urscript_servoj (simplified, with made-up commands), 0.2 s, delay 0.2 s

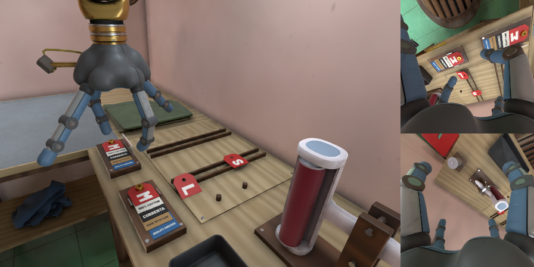R joints 67 90 -81 104 92 -98 -53, 645 -424 317, 0 0 -100, 0 100 0, 195, tips 0 -110 179, 109 0 179, 0 109 179, -109 0 179. L joints 34 80 -105 142 72 -89 46, 373 47 143, 0 0 -100, -45 89 0, 90, tips 0 55 179, 146 0 157, 0 -55 179, -146 0 158. Torso joints 361. Camera 304 -397 365, 44 77 -45, 87 -48 3
right: servoj([1.1736, 1.5718, -1.4201, 1.8238, 1.6076, -1.7161, -0.9180])
right: rq_move(0)
right: set_thumb([0.000, -0.110, 0.179])
right: set_index([0.109, 0.000, 0.179])
right: set_middle([0.000, 0.109, 0.179])
right: set_ring([-0.109, 0.000, 0.179])
left: servoj([0.5873, 1.4018, -1.8277, 2.4709, 1.2603, -1.5469, 0.8093])
left: rq_move(138)
left: set_thumb([0.000, 0.055, 0.179])
left: set_index([0.146, 0.000, 0.157])
left: set_middle([0.000, -0.055, 0.179])
left: set_ring([-0.146, 0.000, 0.158])
set_torso([0.361])

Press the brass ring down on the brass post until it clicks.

halt
